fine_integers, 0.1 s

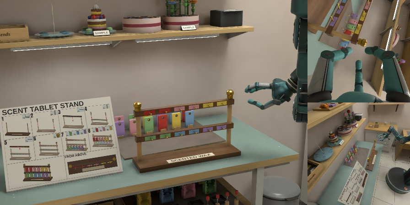R 584 -150 257, 74 64 -22, 33 -6 94, 38, tips 0 -28 152, 24 14 153, -23 14 152. Base. Camera -701 700 667, 91 -31 -28, -33 -94 -3
58423,-14997,25677,11754,18591,16904,3793,0,-2761,15246,2351,1357,15251,-2342,1352,15250,0,0,0

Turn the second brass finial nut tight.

59968,-14419,26168,8438,21567,14703,3757,0,-2761,15241,2341,1336,15247,-2334,1332,15246,-3,0,-1
